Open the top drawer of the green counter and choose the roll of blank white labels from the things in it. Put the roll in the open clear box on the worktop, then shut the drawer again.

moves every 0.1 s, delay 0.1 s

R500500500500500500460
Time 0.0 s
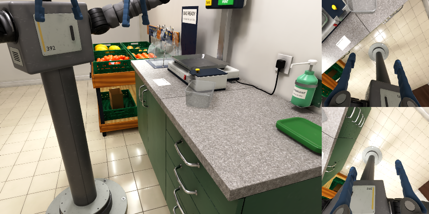C525 R419510432500600500448500415124e364469374 L474518484500600500449500414124e502483557

R503504499501501499460
R507510498502501498460
R515523495503503495500
R525537492505505492460
R533550489507507490460
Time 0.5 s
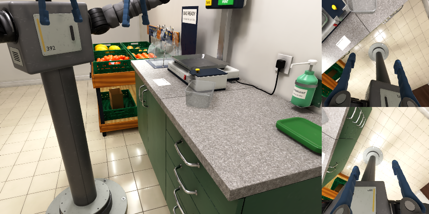C525 R422514431503600502447503415085e364475371 L474518484500600500449500414124e502483557

R539557487509509488462
R541561487510509487500
R542562487511510486500
R543563487511510485500
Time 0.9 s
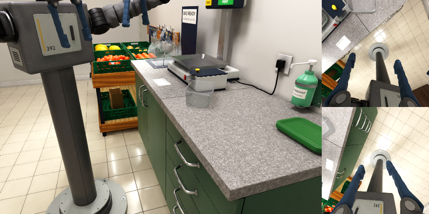C525 R432529427514599509441516421058e365487366 L474518484500600500449500414124e502483557

R543563486510510485500
R543563486510510485500
R543563486510510485500
R543563486510510485500
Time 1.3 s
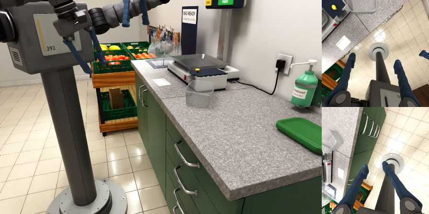C525 R446549424529594519437534430046e363506361 L474518484500600500449500414124e502483557

R543563486510510485500
R543563485510510485500
R542563485511511485500
R542563484510511485500e488564511
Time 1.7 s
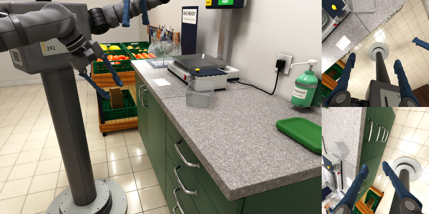C525 R459569420545586525437551442046e360525360 L474518484500600500449500414124e502483557

R542563485510511485500
R543563485510510485500
R543563484510510485500
R543563484510510485500
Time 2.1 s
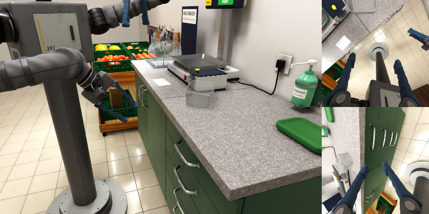C525 R474591415562573529440568457046e357549365 L474518484500600500449500414124e502483557

R543563484509511485500
R544562486509511485500
R547559488509511485500
R552553494510511485500
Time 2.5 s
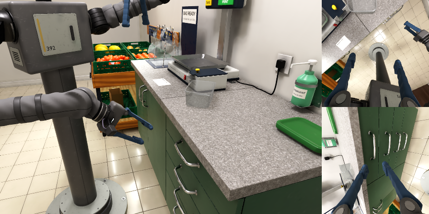C525 R486608411574561530447579470046e358562372 L474518484500600500449500414124e502483557

R558545502510511486500
R558536508508509488500
R554528510506507491500
R544522509503505494500
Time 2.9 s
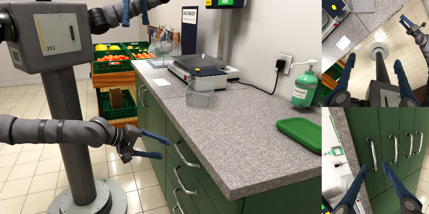C525 R505624412585545527458590486046e371576387 L474518484500600500449500414124e502483556

R535516507
R524511505
R514506502
R507503500
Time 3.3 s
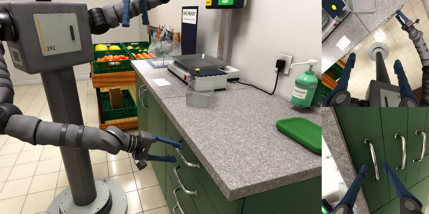C525 R515629414588541526461591489046e378578393 L474518484500600500449500414124e502483557

hold
hold
hold
R501501500500500500460
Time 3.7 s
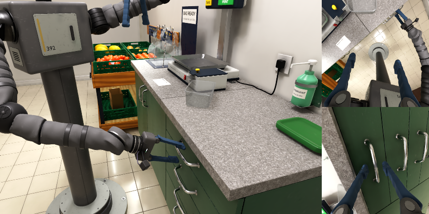C525 R517629414588541525461591489046e380578394 L474518484500600500449500414124e502483557

R508504500500500500460
R514507500500500500460
R514507501
hold
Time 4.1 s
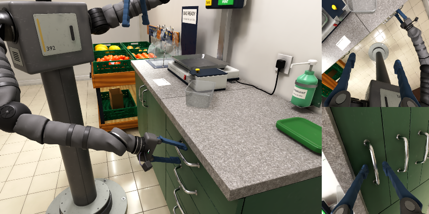C525 R519631414588541525461591489041e382579396 L474518484500600500449500414124e502483557

R503502500500500500470
R501501499
hold
hold
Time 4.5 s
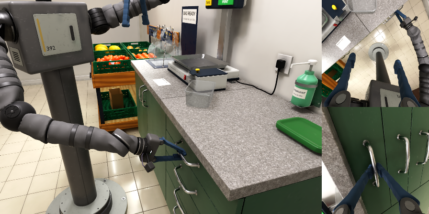C525 R521631415588541525461591489003e384579399 L474518484500600500449500414124e502483557

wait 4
R496500498
R490500496
R478500493
R464500489
R448500485
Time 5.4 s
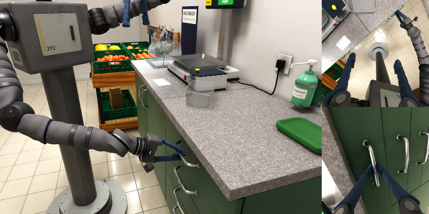C525 R520631414588540525461591489003e383579398 L474518484500600500449500414124e502483557

R437500482
R434500481
R433500480
R432500480
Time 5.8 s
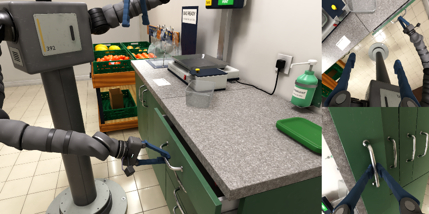C525 R503631409588540525461592489003e366579388 L474518484500600500449500414124e502483557

R432500480
R432501480
R433501480
R432501480
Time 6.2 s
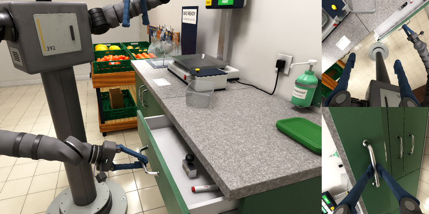C525 R479631403588540525461592489003e341577381 L474518484500600500449500414124e502483557

R432501480
R432501480
R433501481
R436501482
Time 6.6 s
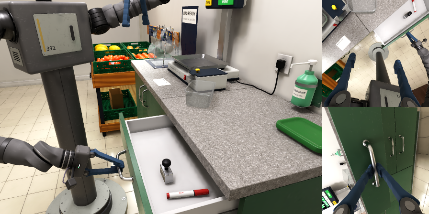C525 R461631397588540526461592489003e325576382 L474518484500600500449500414124e502483557

R441500483e446496519
R447500486e452510535
R456499488e461530556
R468501491500501501500e474533556
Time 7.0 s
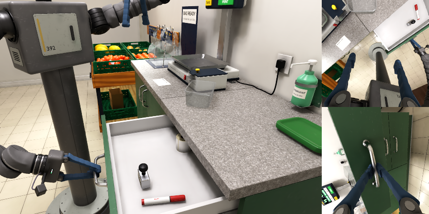C525 R442631392588540526461592489003e308575387 L474518484500600500449500414124e502483557

R480501494e486525541
hold
hold
hold
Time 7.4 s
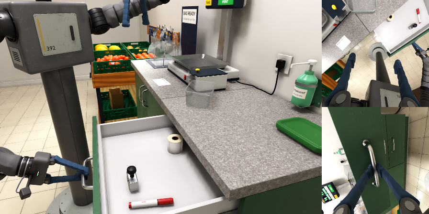C525 R435631389588541526461591488003e302584401 L474518484500600500449500414124e502483557

hold
hold
R494501498500501501500
R489501497499501502500
R479502494499501505500
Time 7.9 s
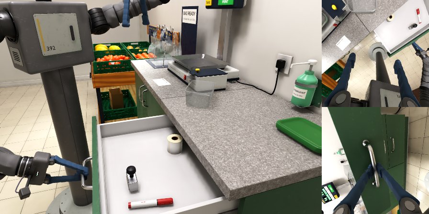C525 R434631389588541526461591488003e302584401 L474518484500600500449500414124e502483557

R470502492498501508500
R464503490498500510500
R462503490498500511500
R468503492498500509500
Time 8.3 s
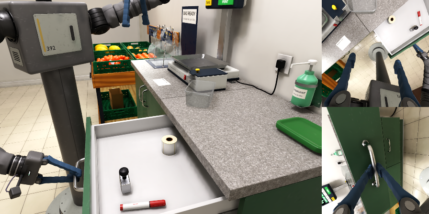C525 R427632387585547524455588487003e296579399 L474518484500600500449500414124e502483557

R476502494499500507500
hold
hold
R497501500500500501500
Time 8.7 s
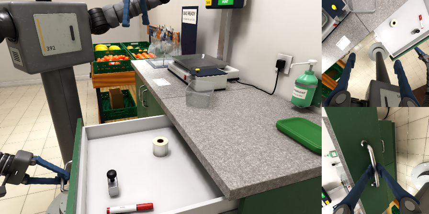C525 R419632385581554523448584485003e291572396 L474518484500600500449500414124e502483557

R498501500
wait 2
L501506496500499500472
L503514490500498500500
R498501500 L507529480500496500500
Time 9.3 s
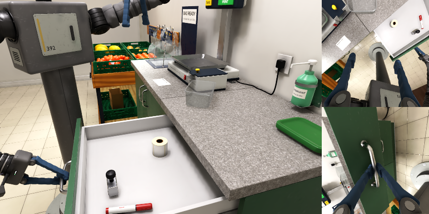C525 R419632385581554523448584485003e290571396 L474518484500600500449500414124e502483556

L511542471500493500500
L513553464500492500500
L515559460500491500500
L515561458499490500500
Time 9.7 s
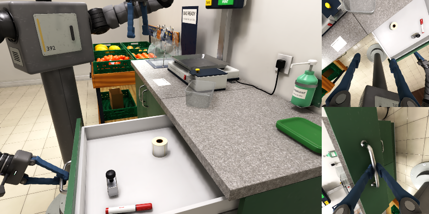C525 R419632385581554523448584485003e290571395 L477529477500600500454500411096e505489551

L515562457499490500500
L516562457499490500500
L516562457499490499500e505538467
L516563457499490499500
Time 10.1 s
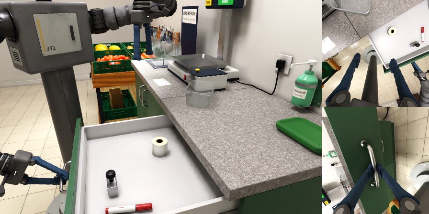C525 R419632385581554523448584485003e290571395 L483551462499600501465500406096e508502538

L516563457499490499500
L516563457499490499500
L516564458499490500500
L515565460499490500500
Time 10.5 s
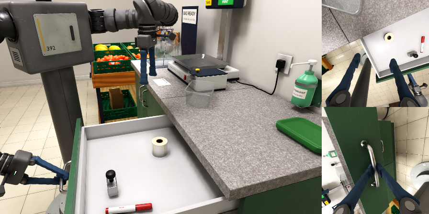C525 R419632385581554523448584485003e290571395 L487568450500600501474501403096e509511530

L514566462499490499500e492542470
L513567464499490499500
L512568467499490499500
L511568470499490499500
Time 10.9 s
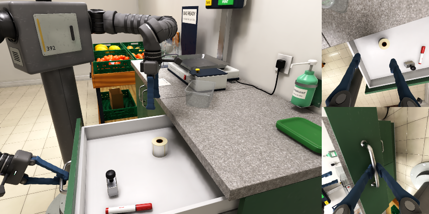C525 R419632385581554523448584485003e290571395 L492589438499600501485501401096e507523519

L510565474499490499500
L508554480499492499500
L506540486499494499500
L504523492
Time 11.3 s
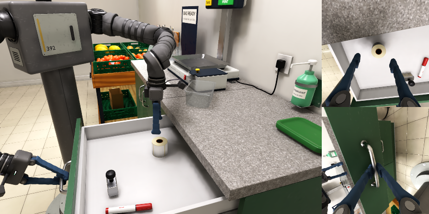C525 R419632385581554523448584485003e290571395 L495610429499600501495501400096e502535511

hold
hold
hold
hold
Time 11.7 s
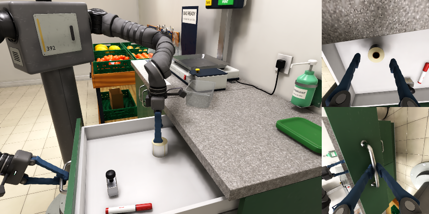C525 R419632385581554523448584485003e290571395 L496615428500600501498501400096e501538510

L500504499
L500510499
L500520499
L501528498e493519499
L501534498
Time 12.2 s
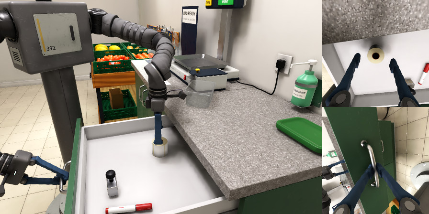C525 R419632385581554523448584485003e290571395 L496618427500600500498500400096e500540509

L501534498
L501530498
L501522499
L501514499
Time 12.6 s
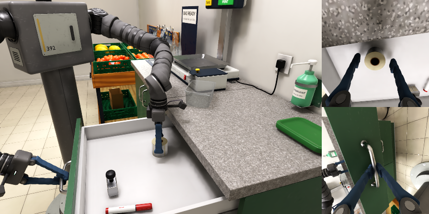C525 R419632385581554523448584485003e290571395 L496628427500600501498501400096e498546508

hold
hold
hold
L499500500
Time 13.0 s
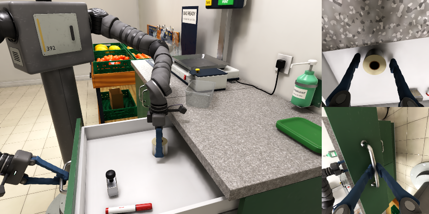C525 R419632385581554523448584485003e290571395 L497632426500600500498500400096e497548508

hold
L499500500500500500460
L500500500500500500460
L500500500500500500460
hold
L500500500500500500460
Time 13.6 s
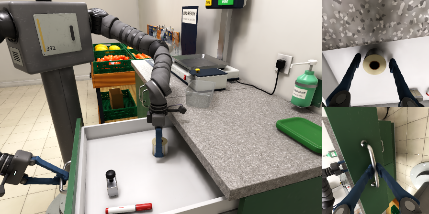C525 R419632385581554523448584485003e290571395 L497632426500600500498500400083e497548508

L500500500500500500460
L500498500500500500490
L500493500500500500490
L500484500500500500490
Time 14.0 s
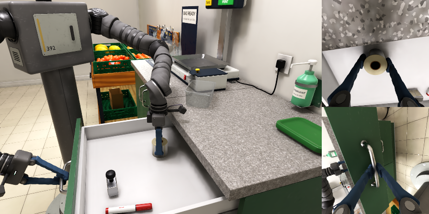C525 R419632385581554523448584485003e290571395 L497631427500600500498500400063e497548508

L500469500
L500453500500499500500
L500440500500498500500
L500433500e512465504
